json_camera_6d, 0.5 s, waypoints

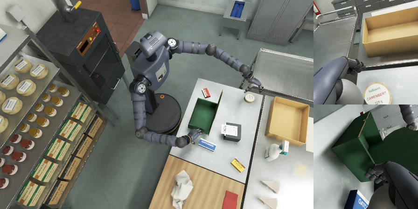R 303 253 1425, 55 47 69, 44 -86 24, 78, tips 15 0 124, 21 93 126, 4 93 125, -12 94 122, -28 95 107. L 773 -102 1509, 8 75 66, -99 -1 12, 96, tips 15 12 123, 21 -105 124, 4 -105 125, -13 -106 122, -28 -104 102. Base. Camera 1483, -11 -44 -89
{"right": {"position": [0.303, 0.253, 1.425], "rotation": [-0.711, -0.177, 0.681, 0.443, -0.865, 0.237], "gripper": 0.078, "thumb": [0.015, 0.000, 0.124], "index": [0.021, 0.093, 0.126], "middle": [0.004, 0.093, 0.125], "ring": [-0.012, 0.094, 0.122], "little": [-0.028, 0.095, 0.107]}, "left": {"position": [0.773, -0.102, 1.509], "rotation": [-0.095, 0.666, -0.740, -0.993, -0.007, 0.121], "gripper": 0.096, "thumb": [0.015, 0.012, 0.123], "index": [0.021, -0.105, 0.124], "middle": [0.004, -0.105, 0.125], "ring": [-0.013, -0.106, 0.122], "little": [-0.028, -0.104, 0.102]}, "base": [0.000, 0.000, 0.000]}

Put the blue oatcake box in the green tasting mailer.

{"right": {"position": [0.312, 0.262, 1.431], "rotation": [-0.711, -0.160, 0.685, 0.442, -0.859, 0.258], "gripper": 0.077, "thumb": [0.015, 0.001, 0.124], "index": [0.021, 0.093, 0.126], "middle": [0.004, 0.093, 0.125], "ring": [-0.012, 0.093, 0.122], "little": [-0.028, 0.095, 0.107]}, "left": {"position": [0.773, -0.102, 1.509], "rotation": [-0.095, 0.666, -0.740, -0.993, -0.007, 0.121], "gripper": 0.096, "thumb": [0.015, 0.012, 0.123], "index": [0.021, -0.105, 0.124], "middle": [0.004, -0.106, 0.125], "ring": [-0.012, -0.106, 0.122], "little": [-0.028, -0.104, 0.103]}, "base": [0.000, 0.000, 0.000]}
